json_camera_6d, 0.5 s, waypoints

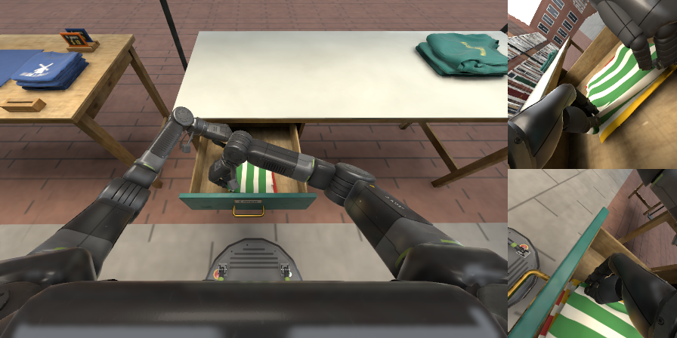R -103 58 646, 21 49 85, -98 11 18, 0, tips 15 36 125, 22 51 126, 4 51 127, -12 47 121, -28 49 109. L -110 -97 736, 20 35 92, -98 8 19, 0, tips 16 -38 125, 22 -52 126, 3 -51 126, -12 -47 122, -27 -49 109. Base. Head 0 54. Camera 1293, 0 -50 -87
{"right": {"position": [-0.103, 0.058, 0.646], "rotation": [0.004, 0.867, -0.498, -0.978, 0.107, 0.178], "gripper": 0.000, "thumb": [0.015, 0.036, 0.125], "index": [0.022, 0.051, 0.126], "middle": [0.004, 0.051, 0.127], "ring": [-0.012, 0.047, 0.121], "little": [-0.028, 0.049, 0.109]}, "left": {"position": [-0.110, -0.097, 0.736], "rotation": [0.011, 0.934, -0.356, -0.979, 0.083, 0.188], "gripper": 0.000, "thumb": [0.016, -0.038, 0.125], "index": [0.022, -0.052, 0.126], "middle": [0.003, -0.051, 0.126], "ring": [-0.012, -0.047, 0.122], "little": [-0.027, -0.049, 0.109]}, "base": [0.000, 0.000, 0.000], "head": [0.001, 0.942]}

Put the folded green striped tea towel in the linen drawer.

{"right": {"position": [-0.105, 0.059, 0.648], "rotation": [0.002, 0.868, -0.497, -0.979, 0.103, 0.176], "gripper": 0.029, "thumb": [0.015, 0.022, 0.124], "index": [0.021, 0.070, 0.126], "middle": [0.004, 0.070, 0.125], "ring": [-0.013, 0.069, 0.122], "little": [-0.029, 0.071, 0.110]}, "left": {"position": [-0.112, -0.097, 0.736], "rotation": [0.008, 0.935, -0.355, -0.980, 0.078, 0.185], "gripper": 0.032, "thumb": [0.015, -0.020, 0.125], "index": [0.021, -0.071, 0.126], "middle": [0.004, -0.071, 0.125], "ring": [-0.013, -0.072, 0.123], "little": [-0.028, -0.074, 0.109]}, "base": [0.000, 0.000, 0.000], "head": [-0.001, 0.941]}
